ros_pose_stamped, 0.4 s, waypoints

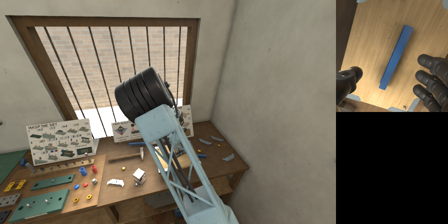R 632 5 133, 0 -3 -100, -94 -35 1, 92, tips 0 -64 176, 30 51 178, 0 52 178, -30 51 178. Base. Head -12 33. Camera 27 184 870, 82 -18 -55, -21 -98 0
pose: {position: {x: 0.6319, y: 0.0050, z: 0.1335}, orientation: {x: 0.822, y: -0.570, z: 0.009, w: 0.010}}
gripper: {position: 0.0922}
thumb: {thumb_x: 0.0000, thumb_y: -0.0636, thumb_z: 0.1758}
index: {index_x: 0.0303, index_y: 0.0515, index_z: 0.1779}
middle: {middle_x: 0.0000, middle_y: 0.0519, middle_z: 0.1782}
ring: {ring_x: -0.0303, ring_y: 0.0514, ring_z: 0.1777}
base: {forward: 0.0000, left: 0.0000, turn_left: 0.000}
head: {pan: -0.212, tilt: 0.584}

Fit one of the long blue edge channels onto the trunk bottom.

pose: {position: {x: 0.6316, y: 0.0098, z: 0.1310}, orientation: {x: 0.719, y: -0.695, z: 0.000, w: 0.002}}
gripper: {position: 0.0605}
thumb: {thumb_x: 0.0000, thumb_y: -0.0485, thumb_z: 0.1760}
index: {index_x: 0.0303, index_y: 0.0332, index_z: 0.1780}
middle: {middle_x: 0.0000, middle_y: 0.0336, middle_z: 0.1782}
ring: {ring_x: -0.0303, ring_y: 0.0331, ring_z: 0.1778}
base: {forward: 0.0001, left: 0.0000, turn_left: 0.000}
